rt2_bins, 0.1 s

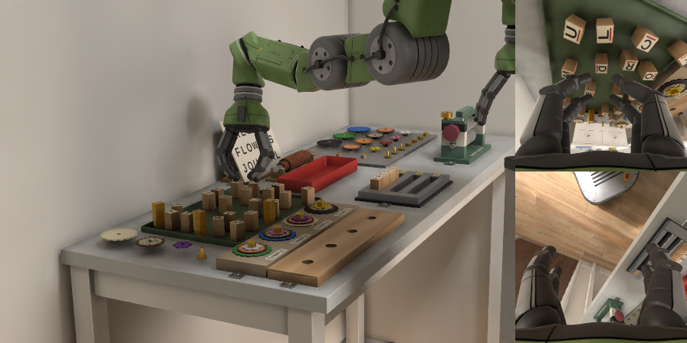R 341 -153 176, 0 0 -100, 34 94 0, 126, tips 18 -74 147, 18 74 147, -18 74 147, -18 -74 147. L 504 378 74, -29 18 -94, -53 -85 1, 26, tips 18 21 147, 18 -21 147, -18 -20 146, -18 20 146. Base. Camera -1139 847 497, 93 -28 -24, -30 -95 -3

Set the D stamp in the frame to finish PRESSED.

0 128 128 128 128 128 128 0 128 128 128 128 128 128 128 128 128 128 128 128 128 128 128 128 128 128 201 128 128 128 128 128 128 128 128 128 128 128 128 128 128 128
